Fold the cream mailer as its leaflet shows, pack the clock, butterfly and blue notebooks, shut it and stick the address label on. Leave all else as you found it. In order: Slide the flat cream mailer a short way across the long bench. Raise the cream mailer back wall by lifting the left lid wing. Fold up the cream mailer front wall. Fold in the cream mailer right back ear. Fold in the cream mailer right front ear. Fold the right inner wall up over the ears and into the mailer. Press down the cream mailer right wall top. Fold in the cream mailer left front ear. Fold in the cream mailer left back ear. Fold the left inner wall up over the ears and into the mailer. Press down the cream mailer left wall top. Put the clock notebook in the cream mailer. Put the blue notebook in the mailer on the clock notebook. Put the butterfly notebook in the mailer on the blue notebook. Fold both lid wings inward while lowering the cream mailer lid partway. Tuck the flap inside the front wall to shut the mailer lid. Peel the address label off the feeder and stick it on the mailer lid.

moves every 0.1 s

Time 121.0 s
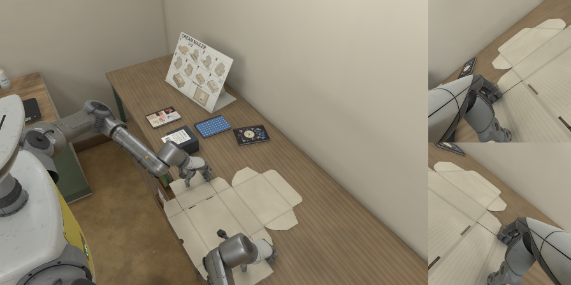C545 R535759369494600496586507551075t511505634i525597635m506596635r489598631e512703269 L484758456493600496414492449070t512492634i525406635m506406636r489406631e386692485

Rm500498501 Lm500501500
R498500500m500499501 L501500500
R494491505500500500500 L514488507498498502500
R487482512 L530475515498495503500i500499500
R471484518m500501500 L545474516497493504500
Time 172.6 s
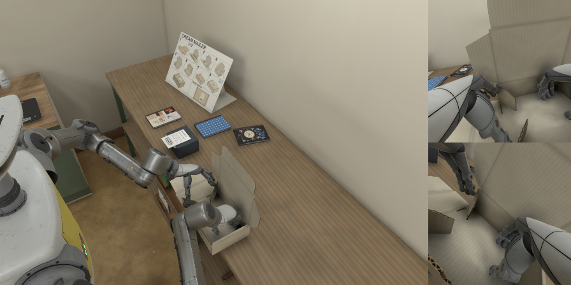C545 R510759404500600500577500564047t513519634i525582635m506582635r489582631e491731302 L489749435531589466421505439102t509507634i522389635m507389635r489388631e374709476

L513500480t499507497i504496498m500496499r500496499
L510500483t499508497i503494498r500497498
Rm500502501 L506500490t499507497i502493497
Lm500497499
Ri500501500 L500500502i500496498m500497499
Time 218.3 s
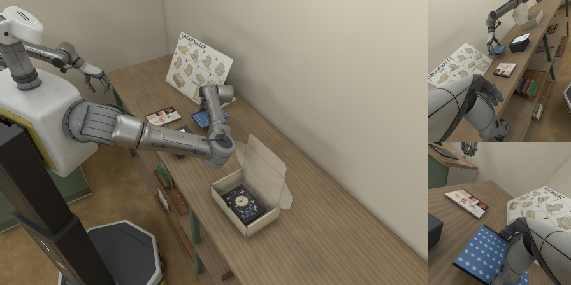C545 R495746550498600504452495587104t509489633i525611635m507611635r489611632e504695440 L357729581500600500400500501043t514479634i525419635m507419635r489419631e255644559

Rt500522504
Rt500522504
Rt499522504
R499495498t499522504 L503499498500501500500t500502500i500498500m500499500r500498500
R499479494t499522504m500494500 L520501494500508500500t499505500i500495500m500495500r500495500
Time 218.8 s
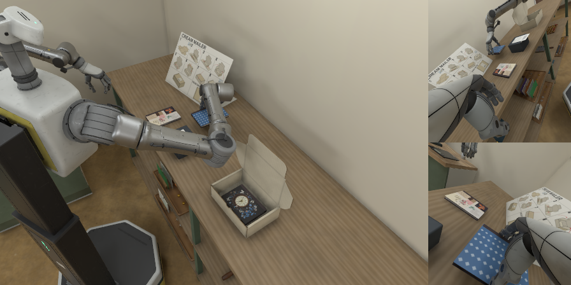C545 R495744550498600504451495587104t509489633i525611635m507611636r489611632e505694440 L358729581500600500400500502045t514480634i525418635m507418635r489418631e255644559

R498465487500501500500t499522504 L540502490500515499500t499508500i500492500m500492500r500492500
R498471470500503500500t499522504 L553503488500520499500t498510500i500490500m500490500r500490500
R497487453500503500500t499523504 L557503487500521499500t498511499i500489500m500490500r500489500
R496497442500504500500t499522504 L557503486500521499500t498511499i500489500m500489500r500489500
R495498440500504500500t499522504 L557502486500521499500t498511500i500489500m500489500r500489500e560518527
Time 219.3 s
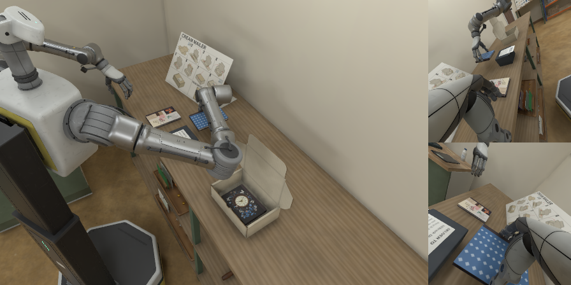C545 R494734530499600505456495590104t509489633i525611635m507611635r489611632e509687421 L386731575501600499407502538077t511495633i525402635m507402635r489402631e277654574

R494499440500504501500t499522504 L556502487500521499500t498511500i500490500m500489500r500489500e563517523
R494500440499504501500t499522504 L556503488500521499500t498510500i500494501m500489500r500490500e565518518
R494501440499504501500t499522504 L556504488500521499500t498510499i500492500m500489500r500490499e567519513
R495500440499504500500t499522504 L556503488500521499500t499510497i500489497m500490498r500490497e569517508
R495500440499504500500t499522504 L555503487500521499500t499510495i500488495m500490496r500489495e572516503
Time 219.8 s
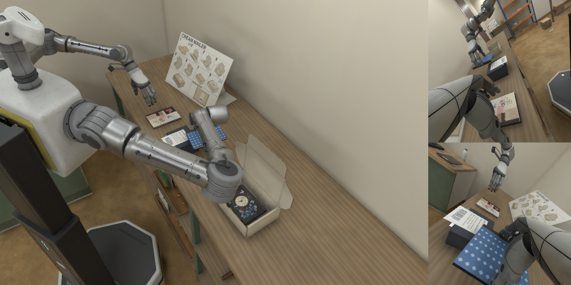C545 R491734499499600505463495593104t509489633i525611635m507611635r489611632e506674390 L416733568502600497429503570104t508514632i525387635m507385634r489385630e311663582

R494499441499504500500t499522504 L554503488500520499500i500492495m500493496e570515497
R494500446499504501500t499522504e488444463 L543504490500516499500i500493496r500496498e560511494
R495500451499504500500t499522504e489436476 L532504492500512499500
R495499458499504500500t499522504e490438488 L520505495500509499500
R495499466499503500500t499522504e491453494 L509504498
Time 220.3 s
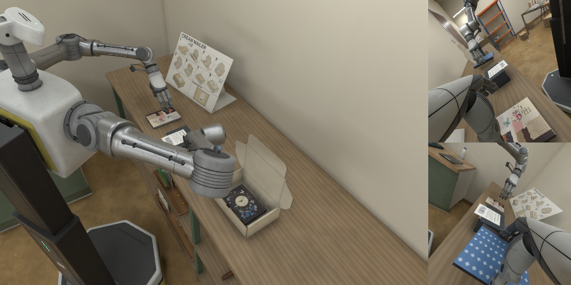C545 R489735474499600505470495595104t509489633i525611635m507611635r489611632e499644373 L435736563502600496449505586104t508518629i525380630m507379631r489379627e338669579

R496500472499503501500t499522504e490476489 L501504500
R497500473500504501500t499522504e486495480 L499505500
R502499472500506500500t499522504e480509468 L499505499
R513500470499514499500t499522504 L499507499
R523501469499522500500t499522504 L498510499
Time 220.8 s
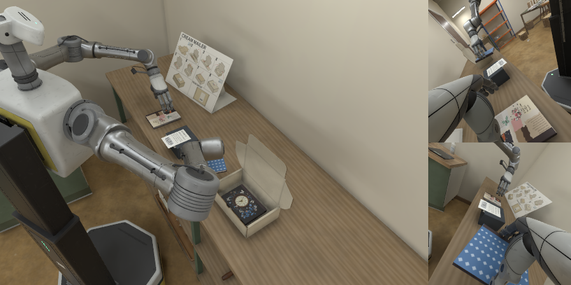C545 R492735460500600505486495599104t509489633i525611635m507611635r489611632e488644358 L435740564502600496449505586104t508518628i525379630m507379631r489379627e340670578

R529502470499527500500t499522504 L498511500
R531502473499529500500t499522504 L498511501
R532503475500530500500t499522504 L498511500
R532503475500529499500t499522504m500495500 L499511499
R532503474500529499500t499522504 L499510499
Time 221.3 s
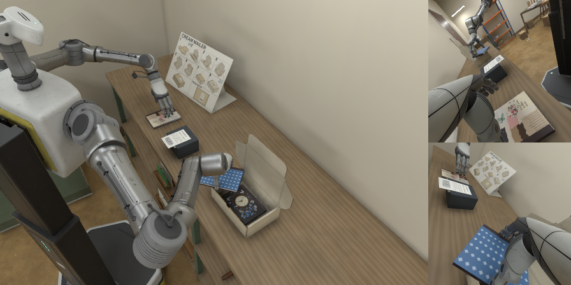C545 R509737446502600505537495593104t509489633i525611635m507611635r489611632e469665341 L435746564502600496449505586104t508518628i525379630m507379631r489379627e341674577

R533503474499530500500t499522504 L499509500
R532503475499530500500t499522504r500496501
R532502476500530499500t499522504
R532502476500529499500t498522504
R528503478500526499500t498522504r500497501
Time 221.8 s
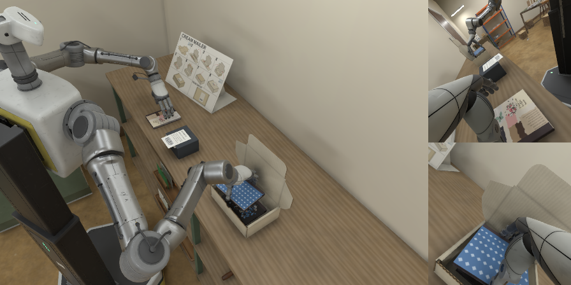C545 R526738432503600503579495562104t509489633i525611635m506611635r489611632e457684339 L435748564502600496449505586104t508518628i525379630m507379631r489379627e341676577

R516501488499515499500t498522504
R505500497t498522504
Rt498522504
Rt498522504
Rt498522504
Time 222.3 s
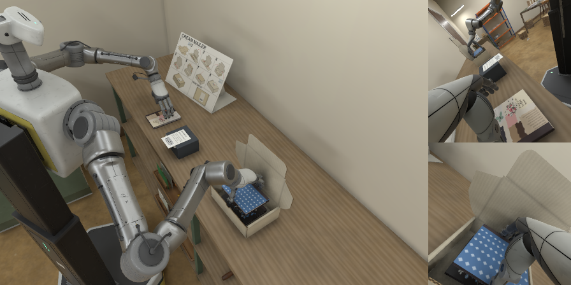C545 R529739430504600502584495555104t509489633i525611635m506611635r489611632e456688340 L435748564502600496449505586104t508518628i525379630m507379631r489379627e341676577

Rt498522504
R497498501t498522504 L498499500
R497498502t498522504
Rt498522504
Rt498522504 L498499500
Rt498521504
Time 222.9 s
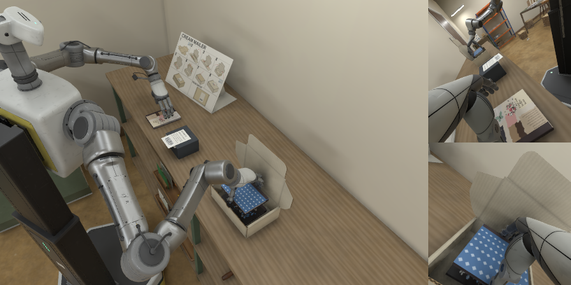C545 R529739430504600502584495555104t509489633i525611635m506611635r489611632e456688341 L435748564502600496449505586104t508518628i525379630m507379631r489379627e341676577

Rt498521504
R500498496t498522504
R501499491500499500500t498522504
R501508491t498522504
R500520495t498522504
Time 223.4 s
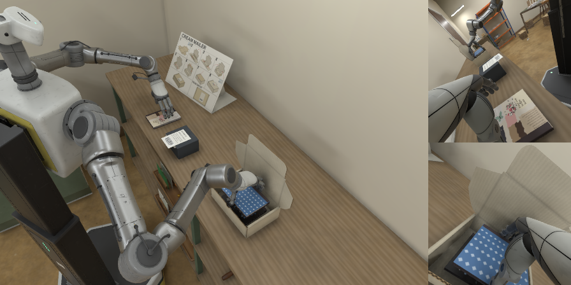C545 R530742428504600502583496556104t509489633i525611635m506611635r489611632e455687340 L435748564502600496449505586104t508518628i525379630m507379631r489379627e341676577

R499528499t498521504
R498530500t498521504
R497526500t498521504
R497521499t498519504i499489503
R497512499t499509502i500495501m500498500r500499500
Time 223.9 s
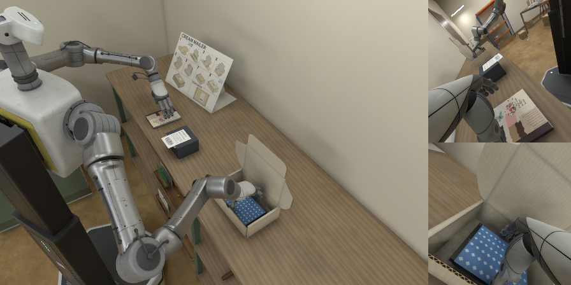C545 R529755428504600502583495556104t508487632i525611635m506610635r489610633e452697343 L435748564502600496449505586104t508518628i525379630m507379631r489379627e341676577

R498504499t500501500i500501500m500501500r500501500
Rt500501500
Rt500499500i500501500m500501500r500501499
Ri500501499m500501500r500501499
Rt500498499i500503499m500502500r500503499
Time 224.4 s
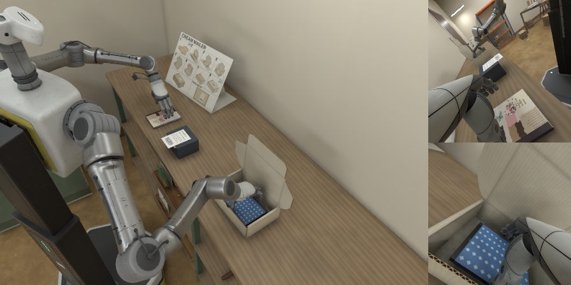C545 R529756428504600502583496556104t508487632i525614634m506613635r489613631e451698343 L435748564502600496449505586104t508518628i525379630m507379631r489379627e341676577

Rt500497498i500501499r500502499
hold
hold
R498499499t500496498
hold
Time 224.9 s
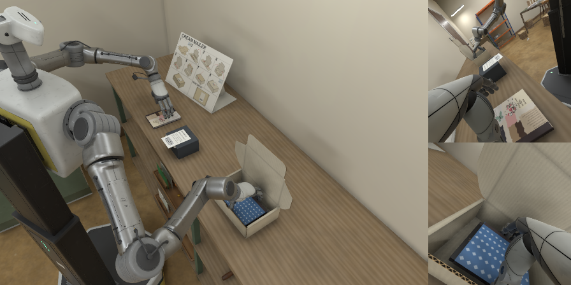C545 R529756428504600502583496555104t508486631i525615633m507613635r488614631e451698343 L435748564502600496449505586104t508518628i525379630m507379631r489379627e341676577

hold
Rt500498500i500501500m500503499r500502499
Rt500499500i500499500m500499500r500500501
R499495499t500505501i500496501m500500499r500502499
R499484499t500509502i500494502
R497470499t500500501i500502500m500503499
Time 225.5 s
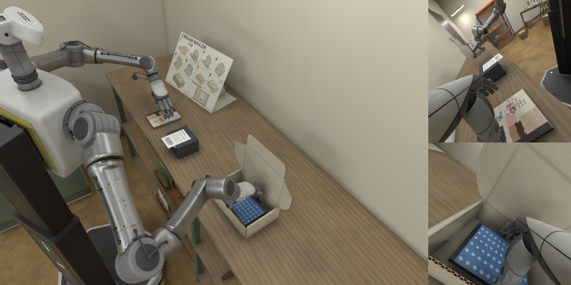C545 R529754427504600502583496555104t509489631i525612634m506613634r488616630e452696342 L435748564502600496449505586104t508518628i525379630m507379631r489379627e341676577

R495455497t499497499i500503499m500501500r500499501
R489451500500497500500t499496499m500502499r501500500
R477465514500488500500e511467491
R466483529500480500500m500501500r500501500e516474498
R461493538499475501500e522480504
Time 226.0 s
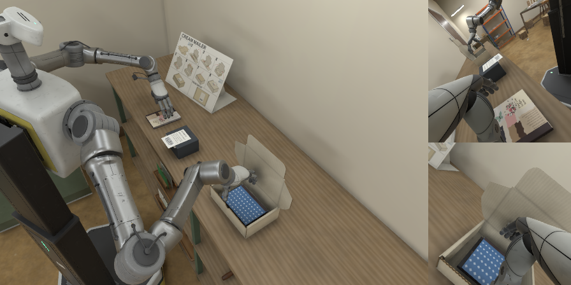C545 R521736433504600503574495567104t508487631i525615633m507615633r489616630e456681337 L435748564502600496449505586104t508518628i525379630m507379631r489379627e341676577

R460496542499473501500e527483509
R459497544500472500500e532482514
R461496544500473500500e538480519
R466495546500473501500e545481527
R472495549500473501500e551479536
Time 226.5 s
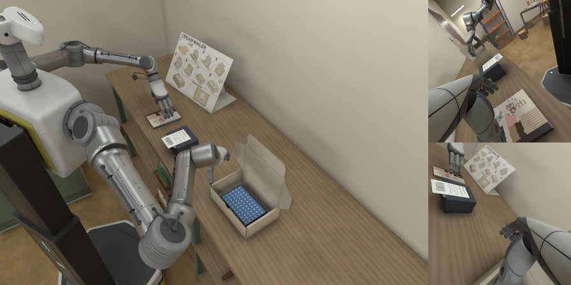C545 R502734456503600502534497594104t508487631i525615633m507615634r489617630e473672345 L435748564502600496449505586104t508518628i525379630m507379631r489379627e341676577

R477494551500474501500e554476545
R480493553500474501500e554474553
R481493553500474501500e549478556
R483492551500475500500e539498556
R483491551500475500500e531517556
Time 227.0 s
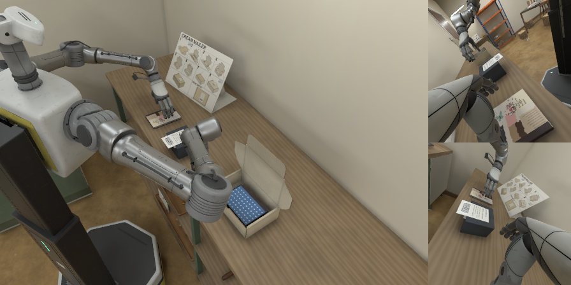C545 R492732482502600500488500599104t508487631i525615633m507615634r489617630e498664371 L435748564502600496449505586104t508518628i525379630m507379631r489379627e341676577

R482491552500474501500e526528558
R481492553500474501500
R482493547501477501500
R488494529501486501500
hold
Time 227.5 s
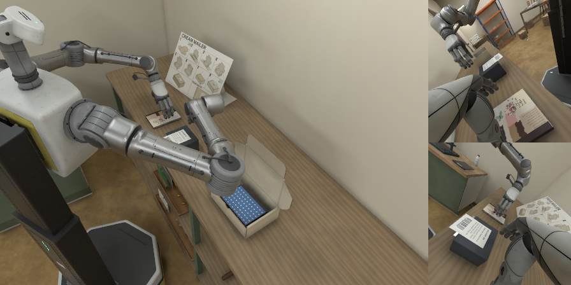C545 R484729506500600500451501587104t508487631i525615633m507615634r489617630e508676398 L435748564502600496449505586104t508518628i525379630m507379631r489379627e341676577

hold
hold
hold
hold
R499500501
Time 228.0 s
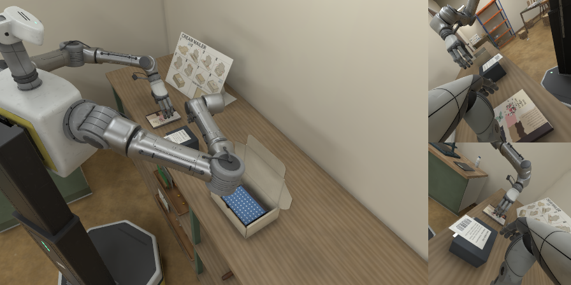C545 R484729506500600500450500587104t508487631i525615633m507615634r489617630e508676398 L435748564502600496449505586104t508518628i525379630m507379631r489379627e341676577

hold
R499499499
hold
hold
L497516499
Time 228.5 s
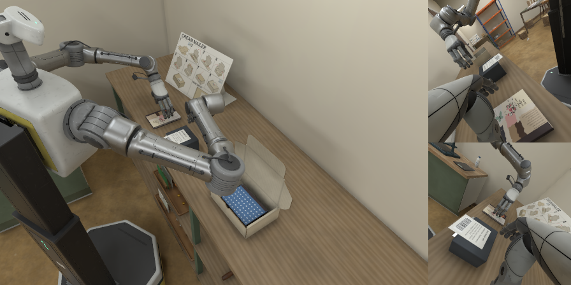C545 R484729506500600500451500587104t508487631i525615633m507615634r489617630e508676398 L435748564502600496449505586104t508518628i525379630m507379631r489379627e341676577

L496532499500501500500
L496533499
L498522499e507512494
L498510499e505503498
Le503501499
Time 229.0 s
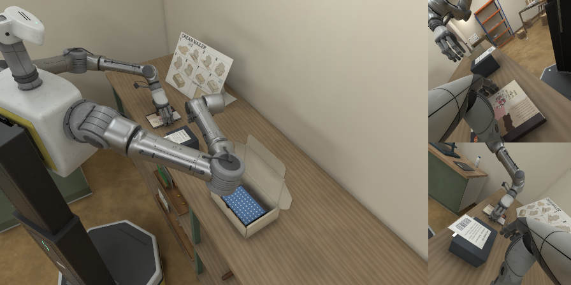C545 R484729506500600500451500587104t508487631i525615633m507615634r489617630e508676398 L434760564502600496449505586104t508518628i525379630m507379631r489379627e342683574

hold
Lt500498501i500503501m500502501r500501501
Lt501495503i500506503m500505503r500505503
Lt501492505i500509505m500508505r500508505
Lt501489505i500510504m500510504r500510503
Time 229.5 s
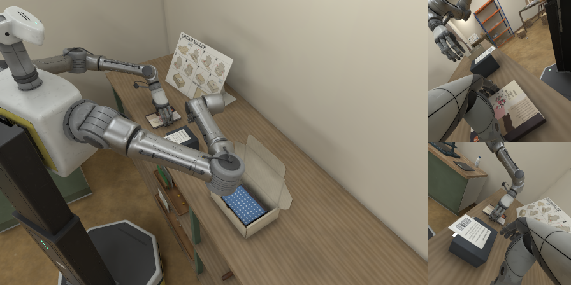C545 R484729506500600500451500587104t508487631i525615633m507615634r489617630e508676398 L434760564502600496449504586104t508516630i525385633m507384634r489383630e342682574

L499500499t501494502i500500499m500500499r500506502
Lt500490503i500503501m500502500r500506500
Lt500482504i499508503m500504501r500503501
Lt500476505i499512504m500507502r500504501
L499500499t500477504r500504501
